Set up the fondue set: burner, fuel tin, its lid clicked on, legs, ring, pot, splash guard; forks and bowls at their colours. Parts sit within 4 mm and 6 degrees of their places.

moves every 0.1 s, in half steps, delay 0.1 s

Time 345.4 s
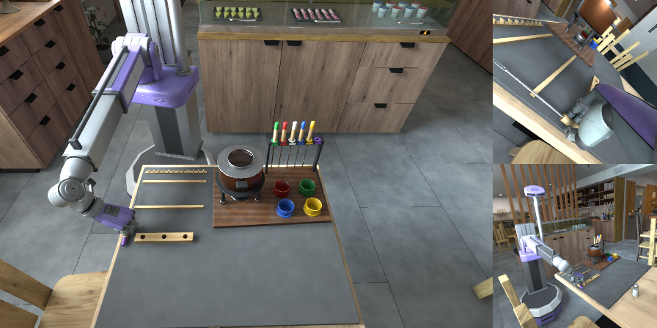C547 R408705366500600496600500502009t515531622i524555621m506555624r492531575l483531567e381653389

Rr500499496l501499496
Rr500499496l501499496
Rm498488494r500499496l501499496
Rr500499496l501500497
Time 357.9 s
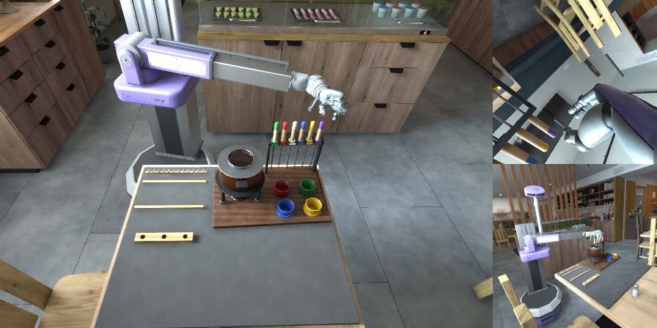C547 R581647450455487412589495455026t515528622i524568623m507568623r492531578l482532570e554649513

R509496517
R503500508
hold
R498500500
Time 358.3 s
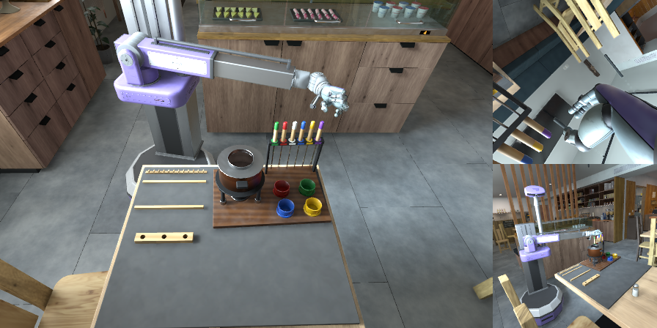C547 R582647453455487412589495455026t515528622i524568623m507568623r492531578l482532570e555649515

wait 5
R498498498
R497498496
hold
hold
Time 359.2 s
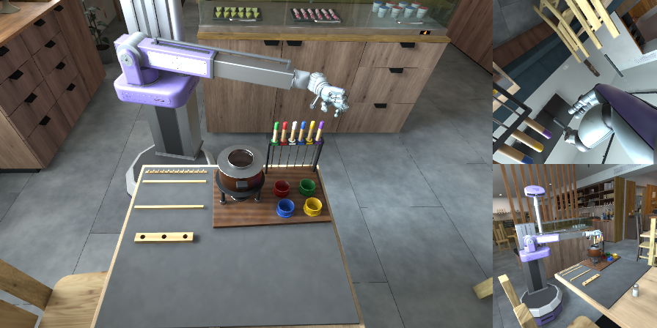C547 R582647452455487412589495455026t515528622i524568623m507568623r492531578l482532570e555649514

hold
hold
hold
hold
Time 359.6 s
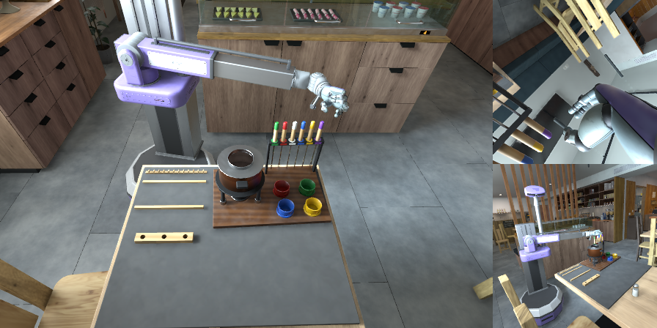C547 R582647452455487412589495455026t515528622i524568623m507568623r492531578l482532570e555649514

hold
hold
hold
hold
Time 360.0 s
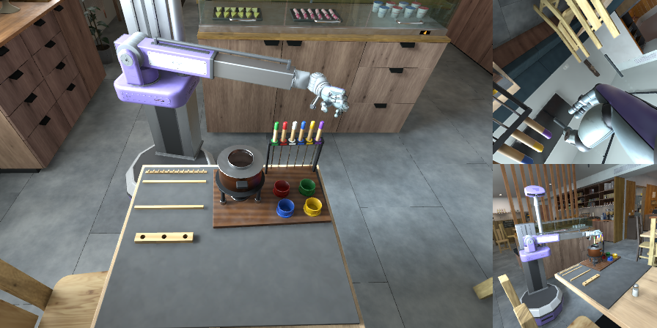C547 R582647452455487412589495455026t515528622i524568623m507568623r492531578l482532570e555649514

done
